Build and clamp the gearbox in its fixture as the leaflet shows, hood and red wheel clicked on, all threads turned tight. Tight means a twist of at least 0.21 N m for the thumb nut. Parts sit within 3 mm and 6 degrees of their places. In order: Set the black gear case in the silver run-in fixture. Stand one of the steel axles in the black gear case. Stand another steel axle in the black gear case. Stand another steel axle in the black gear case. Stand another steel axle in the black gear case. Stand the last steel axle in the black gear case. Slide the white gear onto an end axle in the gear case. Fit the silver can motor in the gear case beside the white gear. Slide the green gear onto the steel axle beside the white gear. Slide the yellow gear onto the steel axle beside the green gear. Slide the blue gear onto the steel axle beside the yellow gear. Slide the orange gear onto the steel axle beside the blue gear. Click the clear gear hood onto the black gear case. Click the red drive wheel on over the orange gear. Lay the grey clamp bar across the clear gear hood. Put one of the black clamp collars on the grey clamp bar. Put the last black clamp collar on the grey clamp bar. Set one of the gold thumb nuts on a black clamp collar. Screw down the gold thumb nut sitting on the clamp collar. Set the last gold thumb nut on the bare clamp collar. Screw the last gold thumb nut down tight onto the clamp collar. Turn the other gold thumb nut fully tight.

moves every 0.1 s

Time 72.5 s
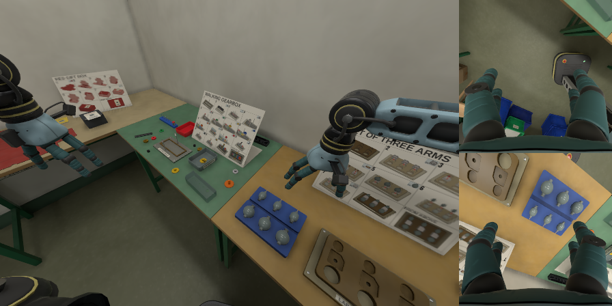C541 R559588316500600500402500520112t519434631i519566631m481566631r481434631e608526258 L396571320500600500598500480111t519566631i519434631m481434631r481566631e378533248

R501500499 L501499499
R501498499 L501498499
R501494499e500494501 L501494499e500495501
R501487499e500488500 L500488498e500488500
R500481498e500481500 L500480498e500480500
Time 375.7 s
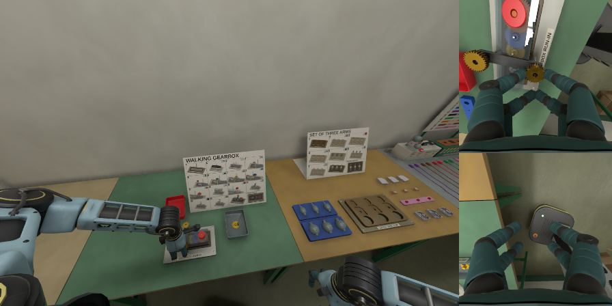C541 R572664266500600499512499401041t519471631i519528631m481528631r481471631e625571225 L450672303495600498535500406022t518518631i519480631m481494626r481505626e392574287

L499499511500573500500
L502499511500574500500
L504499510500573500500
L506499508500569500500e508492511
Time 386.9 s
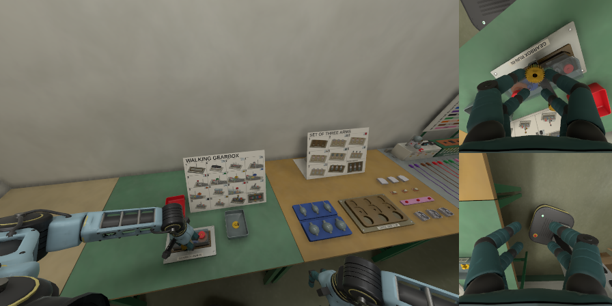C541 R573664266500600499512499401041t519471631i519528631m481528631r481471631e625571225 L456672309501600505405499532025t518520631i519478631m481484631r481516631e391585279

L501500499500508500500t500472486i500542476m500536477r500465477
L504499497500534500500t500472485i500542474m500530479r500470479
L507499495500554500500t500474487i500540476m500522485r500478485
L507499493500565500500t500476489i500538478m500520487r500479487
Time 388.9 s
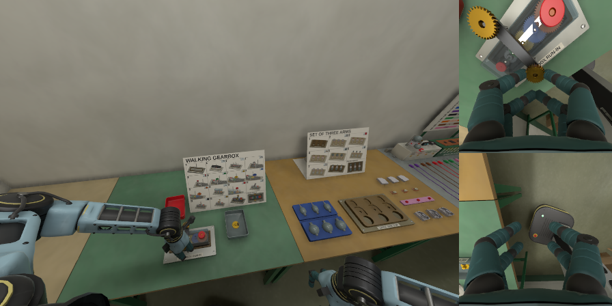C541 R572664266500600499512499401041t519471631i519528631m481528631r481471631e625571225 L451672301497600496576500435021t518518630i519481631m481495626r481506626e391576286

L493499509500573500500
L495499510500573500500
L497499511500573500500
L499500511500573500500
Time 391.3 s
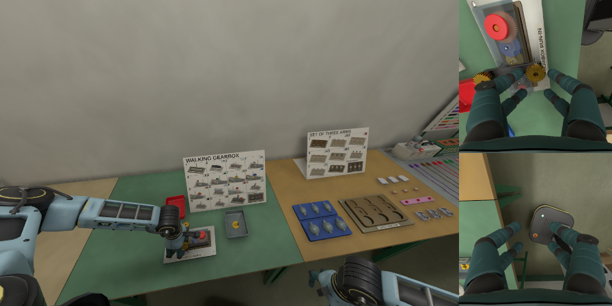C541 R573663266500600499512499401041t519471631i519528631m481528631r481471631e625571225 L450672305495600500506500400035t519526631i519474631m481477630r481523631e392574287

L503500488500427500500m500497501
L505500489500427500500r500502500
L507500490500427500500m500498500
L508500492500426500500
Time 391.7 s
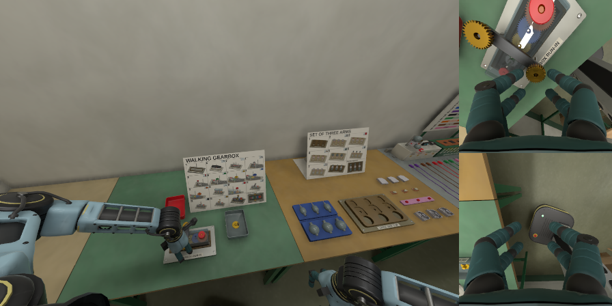C541 R573664266500600499512499401041t519471631i519528631m481528631r481471631e625571225 L451672302496600496570500429034t519525631i519474631m481475631r481525631e392576286

L509499494500426500500m500499500
L510499496500426500500e501506498
L511499499501427500500
L511500501501427500500
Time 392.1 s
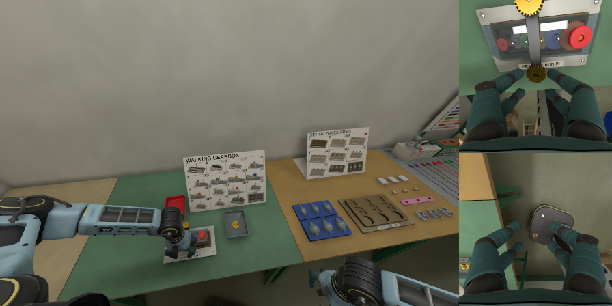C541 R573663266500600499512499401041t519471631i519528631m481528631r481471631e625571225 L455672301500600495599500514034t519525631i519474631m481474631r481525631e391578284

L510500503500427500500
L509500505500427500500
L508500507500427500500
L506500508500427500500
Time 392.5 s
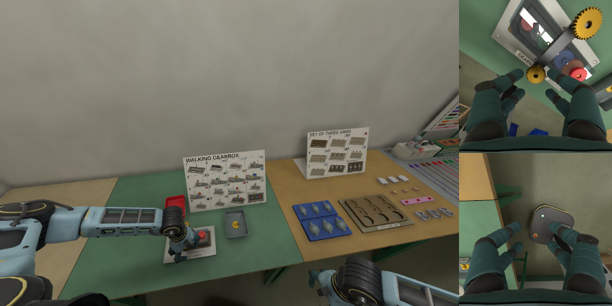C541 R573663266500600499512499401041t519471631i519528631m481528631r481471631e625571225 L458672303504600497557500582034t519525631i519474631m481474631r481525631e392581283

L504500509501426500500e501506497
L502499510501426500500
L500499510501427500500
L497499510500427500500t500495500i500506500m500506500r500495500
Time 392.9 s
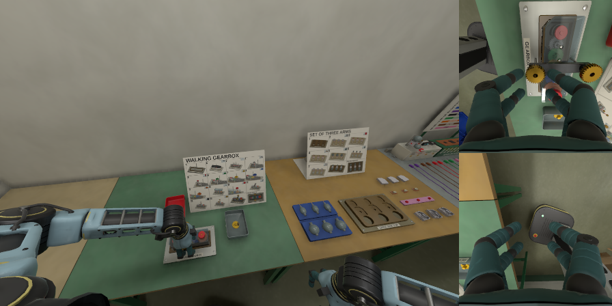C541 R573663266500600499512499401041t519471631i519528631m481528631r481471631e625571225 L459672306505600501488500599034t519525631i519474631m481474631r481525631e392583282

L495500509500427500500i500510500m500510500r500490500
L493500508500427500500t500495500i500505500m500505500r500496500
L492500506501431500500t500495500i500500499m500505500r500496500e499503495
L492500505501438500500t500494498i500510496m500508497r500492497
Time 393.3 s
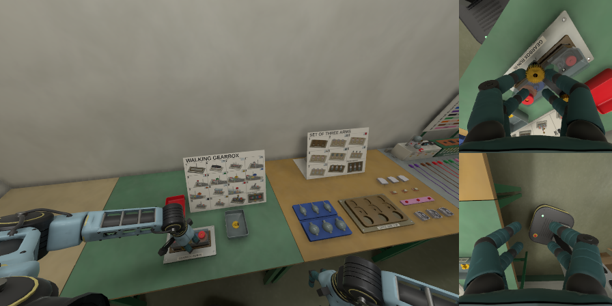C541 R573663266500600499512499401041t519471631i519528631m481528631r481471631e625571225 L457672309503600504420500559025t519520631i519478631m481482631r481519631e391585280

L493500502501456500500t500483492i500529487m500525488r500475488
L496499501500477500500t500473486i500542475m500536477r500463477
L501499499500508500500t500473486i500542473m500530479
L505499497500534500500t500476489i500540477m500523486r500478486
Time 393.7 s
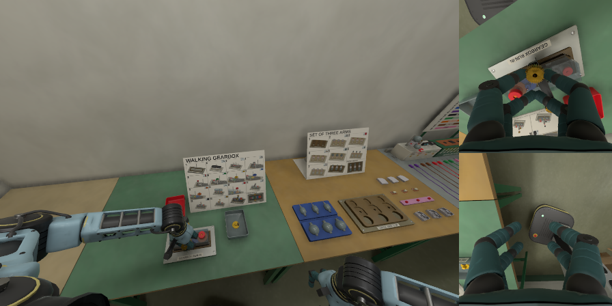C541 R572664266500600499512499401041t519471631i519528631m481528631r481471631e625571225 L456673309501600505406500534021t519518630i519480631m481495626r481505625e391586279

L507499495500554500500t500482492i500532485m500515492r500485492
L507499493500566500500t500487496i500523491m500507497r500493498
L507499491500571500500t500486495i500526489m500510495r500490496
L505499489500573500500t500483493i500530486m500513493r500487493e502494508
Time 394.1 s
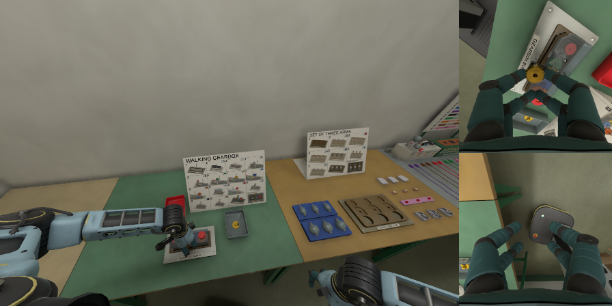C541 R572664266500600499512499401041t519471631i519528631m481528631r481471631e625571225 L458673308504600503443500582022t519519630i519480631m481495627r481506627e392585280

L503499488500573500500t500481492i500532485m500515491r500485491e501492508
L500499488500573500500t500480492i500533484m500517490r500483490
L498499488500573500500t500478491i500535482m500519489r500482489
L496499488500574500500t500479491i500534482m500518489
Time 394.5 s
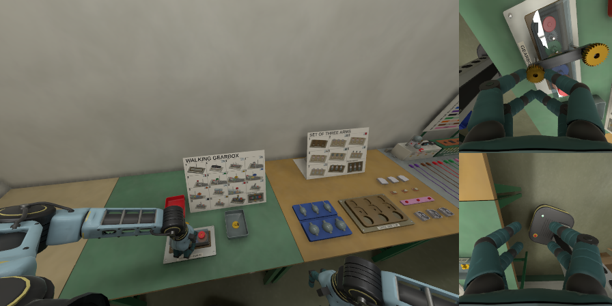C541 R572664266500600499512499401041t519471631i519528631m481528631r481471631e625571225 L458672304505600499531500595021t519519630i519481631m481495626r481505627e392582282

L494499489500574500500i500533483m500517490r500483490
L492499491500574500500t500480492i500532484m500516491r500484491
L490499493500573500500e500491506
L489499494500573500500i500531485m500515491r500485491
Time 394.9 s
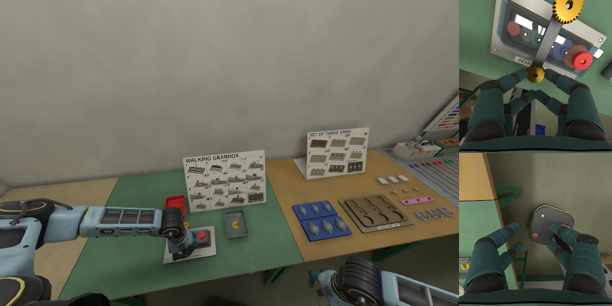C541 R572664266500600499512499401041t519471631i519528631m481528631r481471631e625571225 L456672301502600496591500541021t519519631i519481631m481495627r481505627e391580283

L488499497500573500500t500481492
L488500499500574501500i500530485
L488500501500574501500r500486492
L489499503500574500500
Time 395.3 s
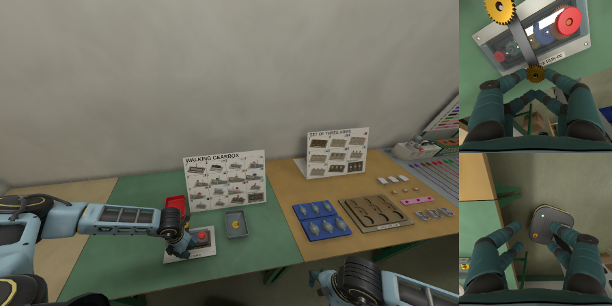C541 R572663266500600499512499401041t519471631i519528631m481528631r481471631e625571225 L452672301498600496592501461021t519519630i519481631m481495627r481505627e391577285

L490499506499573500500e502492506
L491499507499573500500e502490507
L493499509500573500500
L495500510500574500500
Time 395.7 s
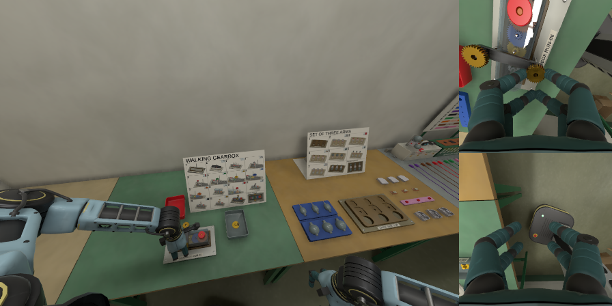C541 R572664266500600499512499401041t519471631i519528631m481528631r481471631e625571225 L450672303495600498543500410021t519519630i519481631m481495627r481505627e392575286

L498500510500574500500
L500499510500574500500
L502499510500573500500
L504499509500573500500e508492511
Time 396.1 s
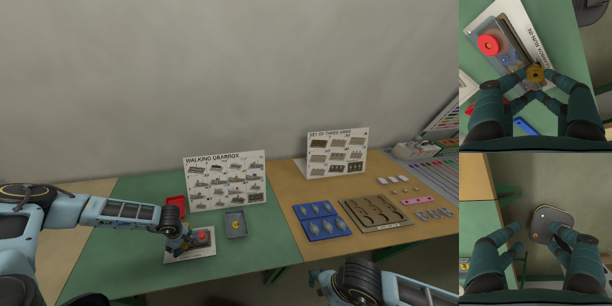C541 R572664266500600499512499401041t519471631i519528631m481528631r481471631e625571225 L450673307495600502453500412021t519519630i519481631m481495627r481505627e393573288

L506499507500569500500
L506499505500562500500
L504499503500543500500
hold
